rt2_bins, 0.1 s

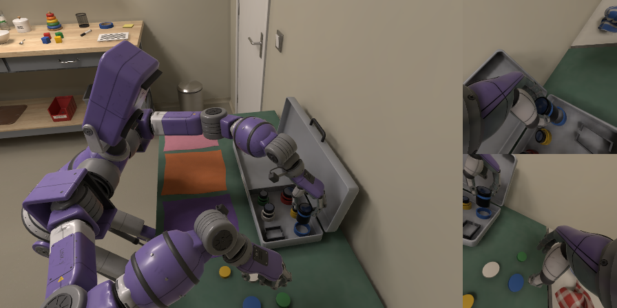R 580 -301 952, 0 0 -100, 100 -1 0, 58, tips 15 10 125, 24 84 126, 6 83 126, -10 41 66. L 714 -49 919, -1 0 -100, -97 26 1, 36, tips 16 -21 124, 24 -72 125, 7 -71 125, -10 -43 56. Base. Camera 535 -638 1613, -7 77 -64, 100 9 0

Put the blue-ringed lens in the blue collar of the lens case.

0 128 128 128 128 128 128 99 128 128 128 128 128 128 128 128 128 128 128 128 128 128 120 128 128 128 200 128 128 128 128 128 128 128 128 128 128 128 128 128 128 128
